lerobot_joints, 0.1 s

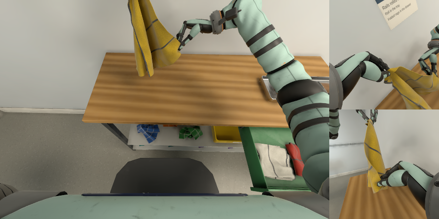R joints 63 39 -29 80 134 -84 30, 527 -50 1068, -50 58 -64, 69 72 12, 0, tips 14 35 106, 19 41 105, 7 42 106. L joints 90 59 -41 104 99 -89 81, 545 89 1230, 17 -32 -93, -93 25 -25, 0, tips 14 -37 103, 19 -46 105, 4 -45 104. Torso joints 248. Base. Head 0 55. Camera 126 0 1355, 47 0 -88, 0 -100 0
{"right_j1.pos": 62.6, "right_j2.pos": 39.4, "right_j3.pos": -29.2, "right_j4.pos": 80.1, "right_j5.pos": 133.6, "right_j6.pos": -83.7, "right_j7.pos": 29.9, "right_grip.pos": 0, "right_thumb_x.pos": 13.7, "right_thumb_y.pos": 34.9, "right_thumb_z.pos": 105.8, "right_index_x.pos": 18.6, "right_index_y.pos": 41.3, "right_index_z.pos": 105.3, "right_middle_x.pos": 6.8, "right_middle_y.pos": 41.7, "right_middle_z.pos": 106.5, "left_j1.pos": 90.1, "left_j2.pos": 58.6, "left_j3.pos": -41.3, "left_j4.pos": 104.1, "left_j5.pos": 98.6, "left_j6.pos": -89.0, "left_j7.pos": 80.5, "left_grip.pos": 0, "left_thumb_x.pos": 13.9, "left_thumb_y.pos": -36.8, "left_thumb_z.pos": 102.8, "left_index_x.pos": 19.3, "left_index_y.pos": -45.9, "left_index_z.pos": 104.8, "left_middle_x.pos": 3.5, "left_middle_y.pos": -45.4, "left_middle_z.pos": 104.2, "t1.pos": 248.4, "forward.pos": 0.0, "left.pos": 0.0, "turn_left.pos": 0.0, "pan.pos": 0.0, "tilt.pos": 54.9}

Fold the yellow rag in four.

{"right_j1.pos": 63.3, "right_j2.pos": 42.4, "right_j3.pos": -28.6, "right_j4.pos": 82.9, "right_j5.pos": 128.9, "right_j6.pos": -80.9, "right_j7.pos": 32.1, "right_grip.pos": 0, "right_thumb_x.pos": 15.3, "right_thumb_y.pos": 59.8, "right_thumb_z.pos": 95.7, "right_index_x.pos": 15.6, "right_index_y.pos": 27.1, "right_index_z.pos": 98.8, "right_middle_x.pos": 4.5, "right_middle_y.pos": 32.8, "right_middle_z.pos": 101.7, "left_j1.pos": 90.5, "left_j2.pos": 57.7, "left_j3.pos": -42.8, "left_j4.pos": 103.0, "left_j5.pos": 96.8, "left_j6.pos": -89.8, "left_j7.pos": 81.7, "left_grip.pos": 0, "left_thumb_x.pos": 14.9, "left_thumb_y.pos": -51.7, "left_thumb_z.pos": 95.6, "left_index_x.pos": 16.7, "left_index_y.pos": -33.6, "left_index_z.pos": 99.3, "left_middle_x.pos": 3.9, "left_middle_y.pos": -40.4, "left_middle_z.pos": 101.6, "t1.pos": 248.4, "forward.pos": 0.0, "left.pos": -0.1, "turn_left.pos": 0.0, "pan.pos": -0.1, "tilt.pos": 55.0}
